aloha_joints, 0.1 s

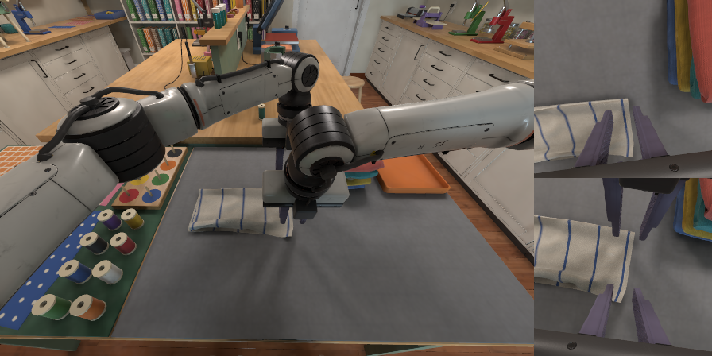R joints 100 26 -97 121 -98 84 96, 398 -58 878, 25 0 -97, 0 -100 0, 32. L joints 90 -7 -85 49 93 -98 -123, 506 -55 878, -12 0 -99, 1 -100 0, 33. Torso joints 287. Base. Head 0 46. Camera 151 0 1258, 70 0 -72, 0 -100 0
[1.577, -0.124, -1.486, 0.863, 1.623, -1.708, -2.141, 0.26, 1.750, 0.447, -1.690, 2.107, -1.709, 1.474, 1.673, 0.25, 0.287, 0.000, 0.000, 0.000, -0.001, 0.798]

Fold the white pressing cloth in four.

[1.577, -0.134, -1.487, 0.851, 1.620, -1.708, -2.148, 0.26, 1.750, 0.446, -1.688, 2.103, -1.706, 1.475, 1.668, 0.25, 0.287, 0.000, 0.000, 0.000, -0.001, 0.800]
